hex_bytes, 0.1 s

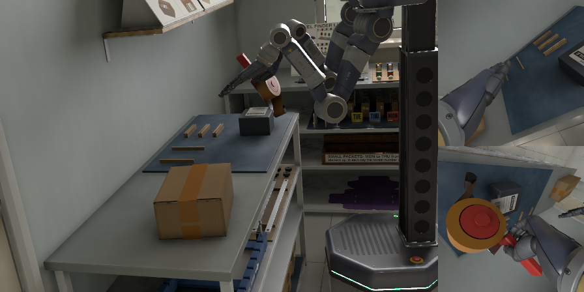R 100 458 2108, -80 44 40, -10 56 -82, 16, tips 16 31 124, 22 65 126, 5 61 125, -11 57 120, -27 57 109. L 63 459 1763, 0 100 0, 97 0 -25, 30, tips 55 -104 74, 27 -144 97, 5 -153 102, -17 -145 97, -40 -123 85. Base. Camera 668, -4 33 94, 99 11 0

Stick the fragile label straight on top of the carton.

8278188C07808B4825FD8800800800800800800800800800800800800800800800800800800800800800B0D800800800800800800800800800800800800800800800800800800
